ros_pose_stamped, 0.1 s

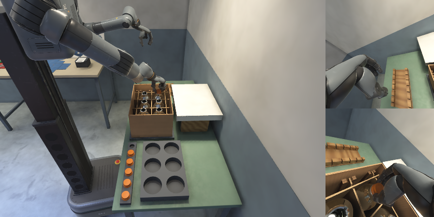R 526 166 199, 3 1 -100, 93 36 3, 28, tips 17 23 123, 25 67 125, 6 68 124, -14 42 57. L 480 401 452, 0 0 -100, -90 -43 -1, 44, tips 17 -16 124, 26 -77 124, 6 -77 125, -13 -40 66. Base. Camera 332 -850 832, 17 77 -61, 98 -21 1
right_pose: {position: {x: 0.5256, y: 0.1658, z: 0.1988}, orientation: {x: 0.564, y: 0.826, z: 0.012, w: 0.012}}
right_gripper: {position: 0.0278}
right_thumb: {thumb_x: 0.0169, thumb_y: 0.0232, thumb_z: 0.1234}
right_index: {index_x: 0.0253, index_y: 0.0671, index_z: 0.1247}
right_middle: {middle_x: 0.0056, middle_y: 0.0679, middle_z: 0.1243}
right_ring: {ring_x: -0.0135, ring_y: 0.0424, ring_z: 0.0568}
left_pose: {position: {x: 0.4797, y: 0.4011, z: 0.4516}, orientation: {x: -0.845, y: 0.535, z: -0.001, w: 0.002}}
left_gripper: {position: 0.0442}
left_thumb: {thumb_x: 0.0168, thumb_y: -0.0164, thumb_z: 0.1236}
left_index: {index_x: 0.0263, index_y: -0.0769, index_z: 0.1245}
left_middle: {middle_x: 0.0056, middle_y: -0.0773, middle_z: 0.1246}
left_ring: {ring_x: -0.0131, ring_y: -0.0398, ring_z: 0.0663}
base: {forward: 0.0000, left: 0.0000, turn_left: 0.000}

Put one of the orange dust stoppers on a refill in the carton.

right_pose: {position: {x: 0.5248, y: 0.1657, z: 0.2006}, orientation: {x: 0.564, y: 0.826, z: 0.013, w: 0.013}}
right_gripper: {position: 0.0130}
right_thumb: {thumb_x: 0.0179, thumb_y: 0.0393, thumb_z: 0.1194}
right_index: {index_x: 0.0244, index_y: 0.0592, index_z: 0.1228}
right_middle: {middle_x: 0.0056, middle_y: 0.0597, middle_z: 0.1213}
right_ring: {ring_x: -0.0133, ring_y: 0.0417, ring_z: 0.0573}
left_pose: {position: {x: 0.4785, y: 0.4005, z: 0.4525}, orientation: {x: -0.845, y: 0.535, z: -0.002, w: 0.003}}
left_gripper: {position: 0.0447}
left_thumb: {thumb_x: 0.0168, thumb_y: -0.0165, thumb_z: 0.1236}
left_index: {index_x: 0.0267, index_y: -0.0769, index_z: 0.1245}
left_middle: {middle_x: 0.0056, middle_y: -0.0782, middle_z: 0.1244}
left_ring: {ring_x: -0.0132, ring_y: -0.0399, ring_z: 0.0661}
base: {forward: -0.0002, left: 0.0000, turn_left: 0.000}
